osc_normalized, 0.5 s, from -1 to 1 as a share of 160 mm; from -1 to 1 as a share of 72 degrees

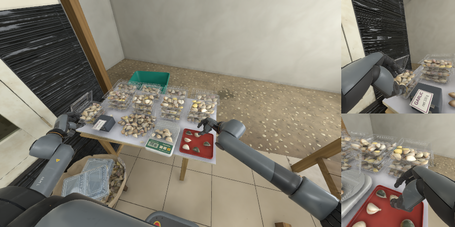R 596 -22 71, -8 52 -85, 100 8 -4, 18, tips 17 22 124, 26 70 125, 6 44 75, -13 40 67. L 424 613 146, 71 1 -71, -49 -71 -50, 32, tips 17 -22 124, 26 -70 125, 6 -71 125, -15 -71 121. Base. Head 16 46. Camera 128 22 661, 67 19 -72, 28 -96 0

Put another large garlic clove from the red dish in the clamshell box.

[0.050, -0.113, -0.030, 0.002, 0.015, 0.047, 0.61, 0.000, 0.000, 0.000, 0.000, 0.000, 0.000, 0.000, 0.000, 0.000, 0.000, 0.000, 0.000, 0.000, 0.000, 0.000, 0.000, 0.000, 0.000, 0.33, 0.000, 0.000, 0.000, 0.000, 0.000, 0.000, 0.000, 0.000, 0.000, 0.000, 0.000, 0.000, 0.000, 0.000, 0.000, 0.000, 0.000]
